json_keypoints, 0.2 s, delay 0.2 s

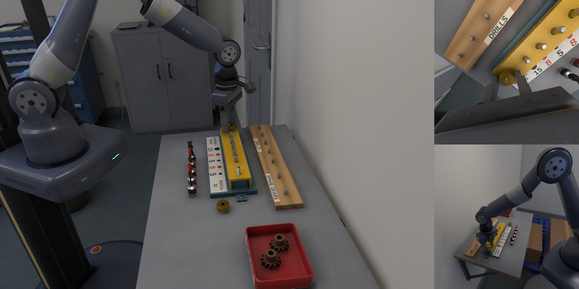R 438 310 61, -1 -1 -100, 0 -100 1, 38. Base. Camera 815 -479 502, -41 76 -50, 90 44 -7
{"arm": {"points": [438.5, 310.7, 180.9, 437.7, 338.9, 60.7, 437.7, 280.9, 61.1]}, "base": [0.0, 0.0, 0.000]}

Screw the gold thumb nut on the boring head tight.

{"arm": {"points": [437.9, 310.7, 180.3, 437.0, 320.3, 60.3, 438.5, 300.3, 60.4]}, "base": [0.1, 0.0, 0.000]}
